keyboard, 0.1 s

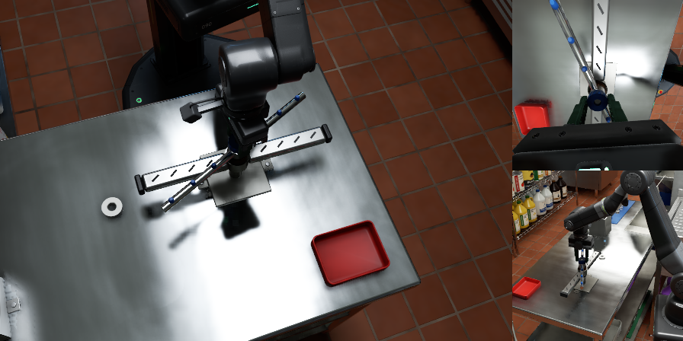R 33 836 447, 0 100 0, -44 0 90, 37. Camera 985, 7 90 42, 100 -8 0

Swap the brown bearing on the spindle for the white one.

> q12 x37
